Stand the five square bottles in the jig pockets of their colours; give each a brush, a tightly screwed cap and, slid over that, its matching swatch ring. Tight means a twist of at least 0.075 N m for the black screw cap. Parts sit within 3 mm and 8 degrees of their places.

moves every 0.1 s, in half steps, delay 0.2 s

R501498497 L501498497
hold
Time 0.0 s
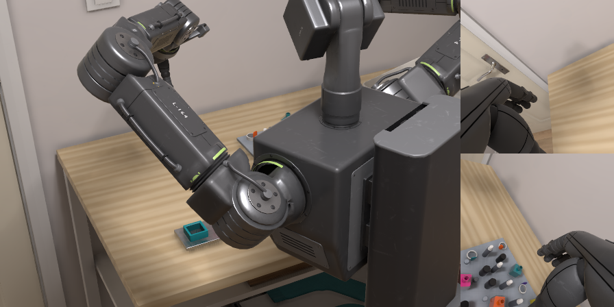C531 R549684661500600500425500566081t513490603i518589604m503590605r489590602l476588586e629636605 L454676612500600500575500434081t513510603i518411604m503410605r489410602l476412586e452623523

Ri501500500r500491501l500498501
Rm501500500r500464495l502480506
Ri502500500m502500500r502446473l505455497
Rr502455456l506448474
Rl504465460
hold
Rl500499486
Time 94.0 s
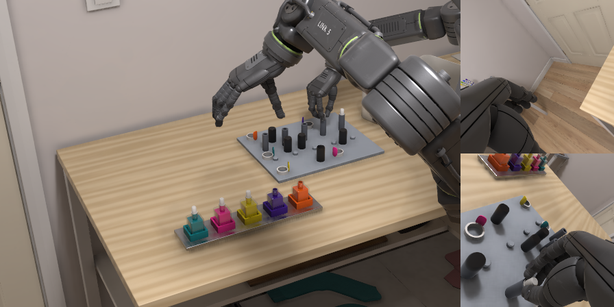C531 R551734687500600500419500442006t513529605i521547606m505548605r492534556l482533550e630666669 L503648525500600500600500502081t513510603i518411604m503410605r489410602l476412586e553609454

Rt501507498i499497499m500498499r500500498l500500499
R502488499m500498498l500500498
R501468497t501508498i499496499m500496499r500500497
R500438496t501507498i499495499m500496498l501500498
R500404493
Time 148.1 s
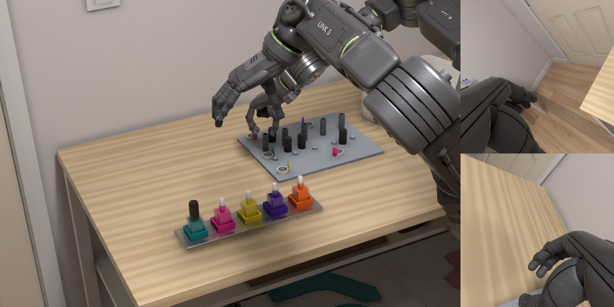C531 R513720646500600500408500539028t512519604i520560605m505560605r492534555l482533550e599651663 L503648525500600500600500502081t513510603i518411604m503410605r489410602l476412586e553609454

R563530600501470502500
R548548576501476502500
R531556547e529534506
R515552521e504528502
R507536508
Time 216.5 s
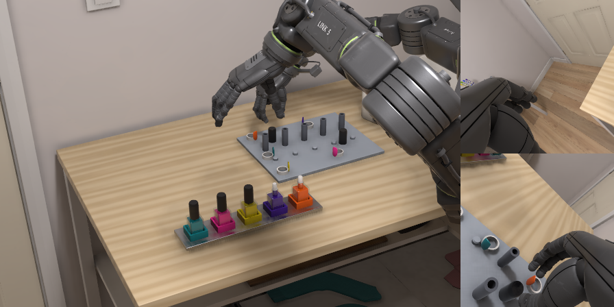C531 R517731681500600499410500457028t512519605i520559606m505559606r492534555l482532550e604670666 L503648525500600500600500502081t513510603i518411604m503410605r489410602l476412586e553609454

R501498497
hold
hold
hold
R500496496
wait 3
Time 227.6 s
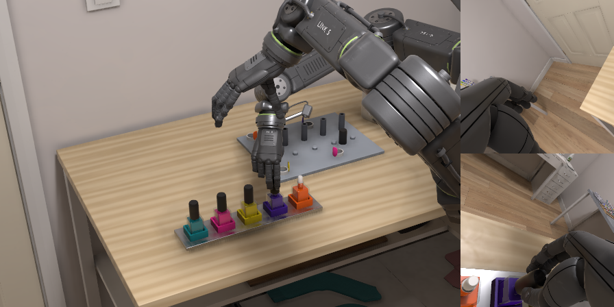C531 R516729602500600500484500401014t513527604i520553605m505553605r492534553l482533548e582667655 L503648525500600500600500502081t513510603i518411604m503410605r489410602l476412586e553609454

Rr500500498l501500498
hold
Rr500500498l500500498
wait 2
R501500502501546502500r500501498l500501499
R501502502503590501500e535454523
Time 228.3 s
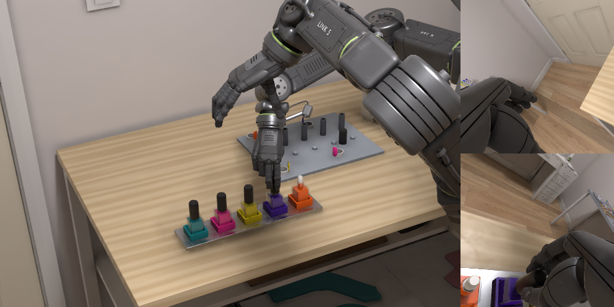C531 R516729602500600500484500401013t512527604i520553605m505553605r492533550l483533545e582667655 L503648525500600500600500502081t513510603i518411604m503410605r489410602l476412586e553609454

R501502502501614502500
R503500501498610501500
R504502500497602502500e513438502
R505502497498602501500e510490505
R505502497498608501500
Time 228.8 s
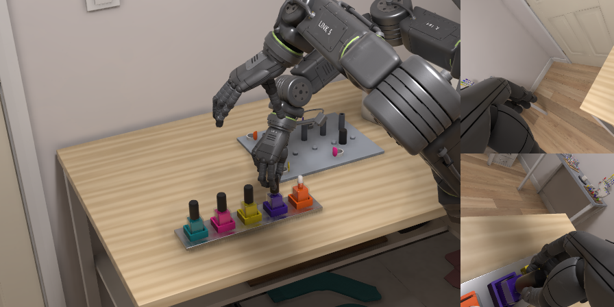C531 R516729602501600502437502422013t512527604i520553605m505553604r492534548l482534544e586658658 L504648525500600500600500502081t513510603i518411604m503410605r489410602l476412586e553609454

R502502499499620503500
R499500503500634504500e469546484
R499500503500644504500e438528460 Le500502500
R500500500500648504500e412490432
R500502500502650503500e394448403
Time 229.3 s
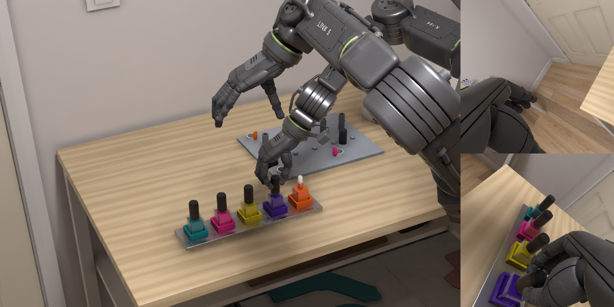C531 R516730602502600500401502488013t512527604i520553605m505553604r492534548l482534544e586660658 L503648525500600500600500502081t513510603i518411604m503410605r489410602l476412586e553609454

R502502499504650502500e386400366
R501500502505630501500t501507498i499496499m500496499e402392358
R502496503507588500500t500501500i500499500m500499500e437416393
R500496504505524501500t500499500i500501500m500501500e475440440
R501498506503452501500t500499500i500502500m500502500
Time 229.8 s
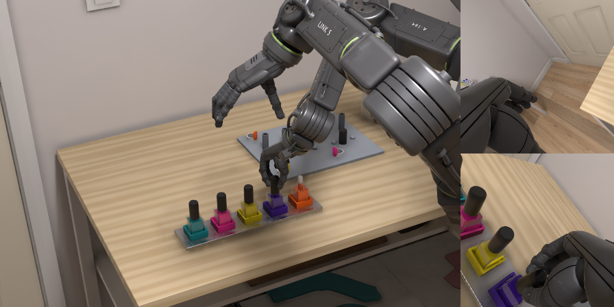C531 R516730601500600498437502577013t512527604i520553605m504553604r492534548l482534544e568650640 L503648525500600500600500502081t513510603i518411604m503410605r489410602l476412586e553609454

R503500505500398500500t501499500i500503500m500503500
R505502501499368498500t501498500i500503500m500503500e572524599
R504502500500354500500t500497500i500503500e593560622
R503502501501350502500m500501500e600572619
R500500504499356503500t500498500r500500502l500500501e586558588
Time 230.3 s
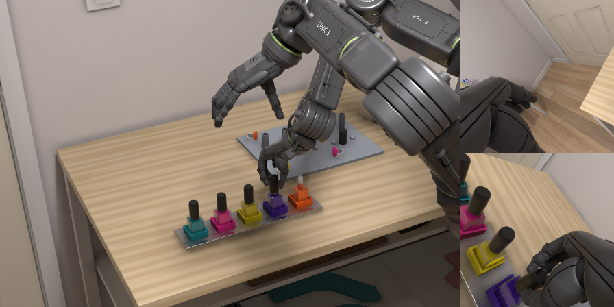C531 R516730602501600500419501558019t512524605i521556605m505556605r492534548l482534544e570642640 L503648525500600500600500502081t513510603i518411604m503410605r489410602l476412586e553609454

R502498503499370503500r500499503l500498502e559524551
R500498500498382504500t501499500m501501500r500499503l500499504
R499498498498396504500r500500505e503468493
R493496500499410505500e500500500
R491494501499420505500l500500501e511554519
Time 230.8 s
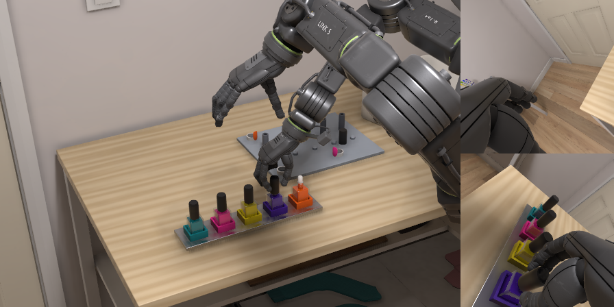C531 R517731602503600501406503467024t512521605i521558605m505557605r492533551l482532546e584650656 L503648525500600500600500502081t513510603i518411604m503410605r489410602l476412586e553609454

R496496500498422504500m500500501l500500501e513594525
R501500502498408501500i499500500r500500501l500500501
R503500501497386499500l500500501
R503498498496394500500l500500501
R503498493494428501500t500501500m500499500l500500502
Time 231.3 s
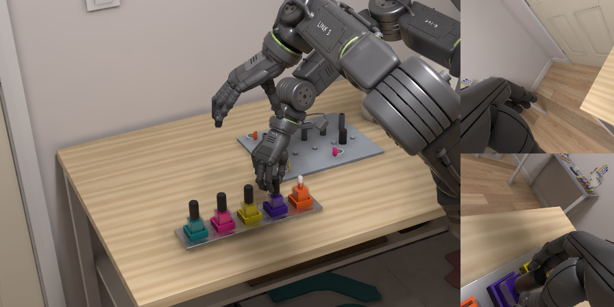C531 R515731602501600502441502420024t513521605i520558605m505558605r492534554l482533548e585658657 L503648525500600500600500502081t513510603i518411604m503410605r489410602l476412586e553609454

Rt500505500i500496500m500494500
R503500498
R503502501t500505500i500495500m500494500
Rt500501500i500495500m500494500
Rt500501499i500499500m500498499
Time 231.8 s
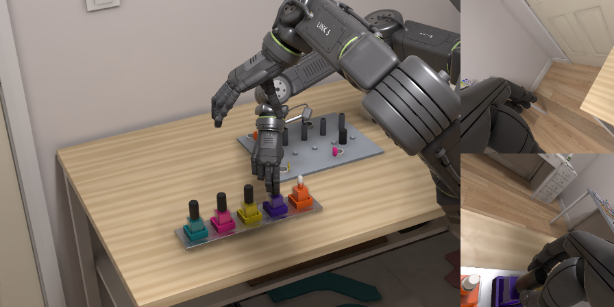C531 R515731602500600499483499401018t513524605i520555605m505554606r492534555l482533550e581668655 L503648525500600500600500502081t513510603i518411604m503410605r489410602l476412586e553609454

Rt501507498i500498499m500497498l501500499
Rt501514496i499496498m499496497r500500498l501500498
Rt502517495i499494498m499494497
R503498501500510500500i499493498r500500497l501500498
R503500501502550499500t502514496l501500498
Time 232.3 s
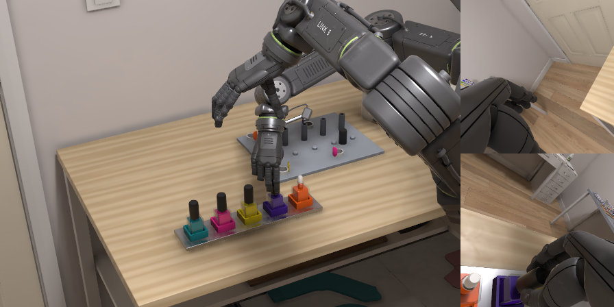C531 R515731602500600499484499401015t512525604i520554605m505551605r492534555l482533550e581668655 L503648525500600500600500502081t513510603i518411604m503410605r489410602l476412586e553609454

R503500501503590501500r500500498e531448521
R503500498501610502500i499492498m500494498r499500498l500500498
R504498500499608503500r499500498l500500498e518416506
R505500497496602500500e511452503
R505500497497602499500r500500498l500500498e511500507
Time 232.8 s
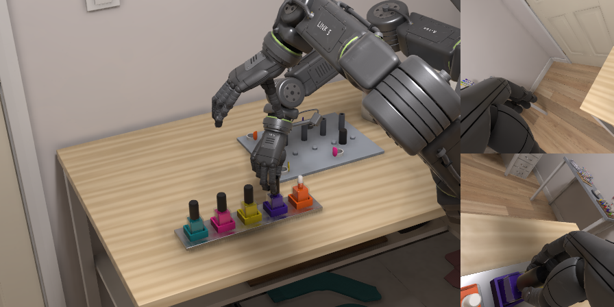C531 R515731602500600502448502414013t512527604i520554605m505550605r492534551l483533547e585662658 L503648525500600500600500502081t513510603i518411604m503410605r489410602l476412586e553609454

R502500496497610499500
R502500499499622503500
R500500500500636504500
R499500498500646504500r500501499l500501499e437526458
R499500498500650504500e405480424
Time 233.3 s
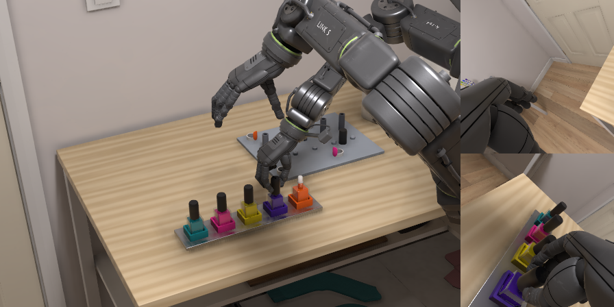C531 R516731602502600500404502471013t511527604i520554605m505551605r492533549l482533544e587660659 L503648525500600500600500502081t513510603i518411604m503410605r489410602l476412586e553609454

R499502498502650503500e387440395
R499502498503650501500e384400362
R500498500505626501500t502507498i499496499m500497499e406400365
R501496502505584501500t501500500i500501500m500499500e440426398
R501496502504518500500t500499500m500501500e479444447
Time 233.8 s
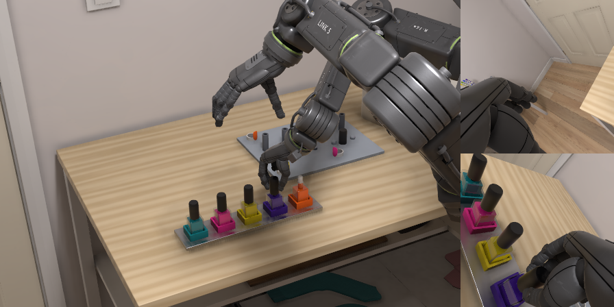C531 R516732601500600498424502565013t511527604i520553605m505551605r492534548l482534544e571655645 L503648525500600500600500502081t513510603i518411604m503410605r489410602l476412586e553608454

R502498503502448499500t501499500i500502500m500502500
R504500502501394497500t501499500i500503500m500503500e548480555
R505500501499366498500t501498500i500503500m500503500e576522601
R504500500500354500500t500496500i500503500m500504500e595554622
R503500501499352503500t500497500i500501500e596568612
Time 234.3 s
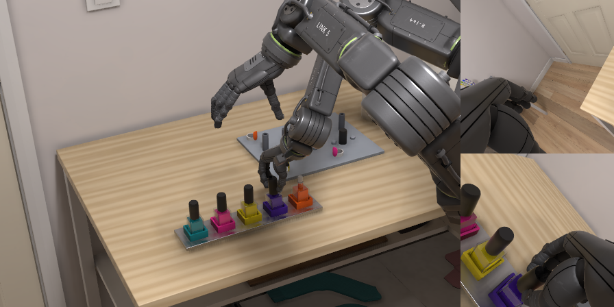C531 R515731602500600500430500571017t511524604i520556605m505553605r492534548l482534544e566643636 L503648525500600500600500502081t513510603i518411604m503410605r489410602l476412586e553609454

R502500503499358503500m500503500r500500501l500500501e585552586
R502500503499370503500r500499502
R501500502498380504500t501499500r500499505l500499504e520466506
R498498501498398504500r500500504e495454484
R492496502499414505500m501500500r500500503e499496498
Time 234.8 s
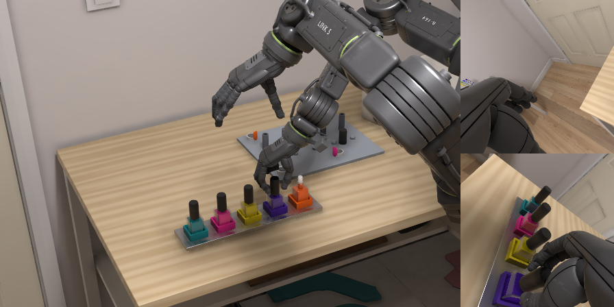C531 R516732601502600501402502481024t511521604i520558605m505557605r492534549l482534544e583651655 L503648525500600500600500502081t513510603i518411604m503410605r489410602l476412586e553609454

R491494501499426505500r500500502e509556518
R496496500498428504500r500500502l501500501e519596531
R501498502498414501500l501500501
R504500502497390499500l500500501
R504498500496394500500r500500501l500500501
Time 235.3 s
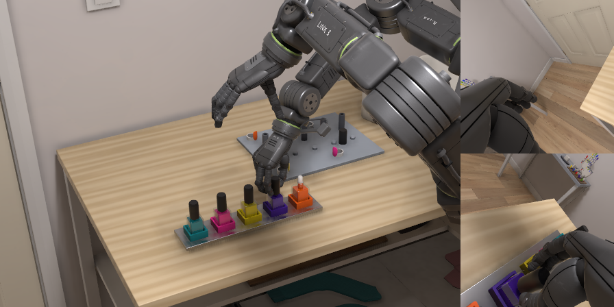C531 R515732601500600501431501427025t512520604i520558605m506558605r492533554l482533548e584653656 L503648525500600500600500502081t513510603i518411604m503410605r489410602l476412586e553609454

R504498495494424501500l500500501
Rt500505500i500495500m500495500l500500501
R503500498
R502500499i500495500m500495500
Rt500504500i499495500m500495500
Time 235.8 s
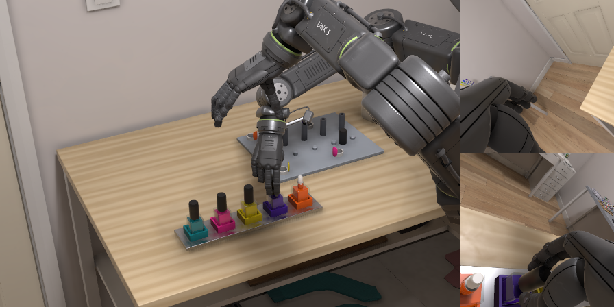C531 R516732602500600499482499402024t512521604i520557605m506557605r492534555l482533549e581668655 L503648525500600500600500502081t513510603i518411604m503410605r489410602l476412586e553609454

Rt500499500i499499500m500495500
Rt501503499i499498499m500498499
Rt501510497i499496498m499497498r500500499l501500499
R503502501t502515496i499494498m499496497r500500497l501500498
R503500501t501511497i500495499m500497498
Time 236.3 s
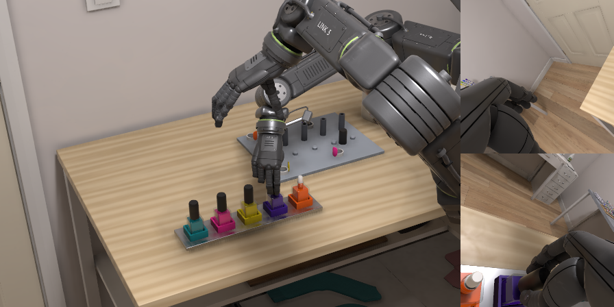C531 R516732601500600499484499401016t512523605i520553605m506551606r492534555l482533550e581668655 L503648525500600500600500502081t513510603i518411604m503410605r489410602l476412586e553609454

Rm500496498l501500498
R503500501502528499500r500500498l501500498
R501502502503574501500i499494498r500500498e526462519 Le497500502
R503500501503604501500t501510497r500500498l500500498
R503500501501608502500t501511497i498493498m500494498r500500498l500500498
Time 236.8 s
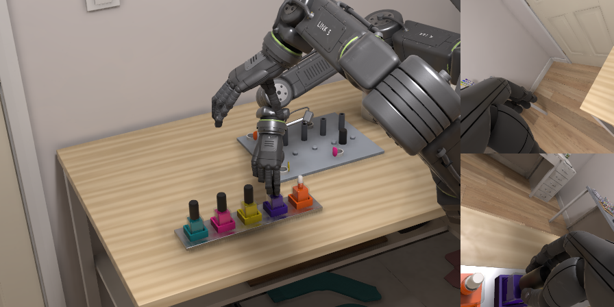C531 R516733602500600500477500403014t512526604i521553605m505552605r492533552l483533547e582668655 L503648525500600500600500502081t513510603i518411604m503410605r489410602l476412586e553609454

R504500500497598502500t501513496i498492498r500500498
R505502497496592500500r500501498l500501499e502456496
R507502496497598499500l500501499e513514511
R503502498498608501500
R501500502500624504500
